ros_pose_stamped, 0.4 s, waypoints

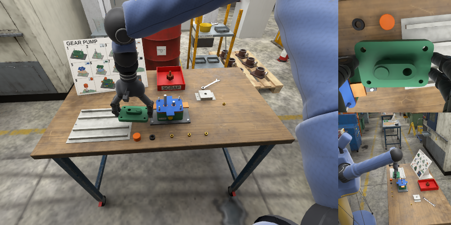R 649 29 98, 1 5 -100, 29 96 5, 122, tips 0 -73 177, 15 70 178, -15 73 178. Base. Head -12 45. Camera 138 -21 586, 69 -15 -71, -21 -98 0
pose: {position: {x: 0.6494, y: 0.0286, z: 0.0978}, orientation: {x: 0.147, y: 0.989, z: 0.028, w: 0.001}}
gripper: {position: 0.1217}
thumb: {thumb_x: 0.0000, thumb_y: -0.0728, thumb_z: 0.1772}
index: {index_x: 0.0152, index_y: 0.0702, index_z: 0.1784}
middle: {middle_x: -0.0152, middle_y: 0.0727, middle_z: 0.1784}
base: {forward: 0.0000, left: 0.0000, turn_left: 0.000}
head: {pan: -0.213, tilt: 0.779}

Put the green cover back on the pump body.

pose: {position: {x: 0.6604, y: -0.0246, z: 0.1739}, orientation: {x: 0.147, y: 0.989, z: 0.027, w: 0.001}}
gripper: {position: 0.1079}
thumb: {thumb_x: 0.0000, thumb_y: -0.0369, thumb_z: 0.1762}
index: {index_x: 0.0152, index_y: 0.0413, index_z: 0.1785}
middle: {middle_x: -0.0152, middle_y: 0.0439, middle_z: 0.1794}
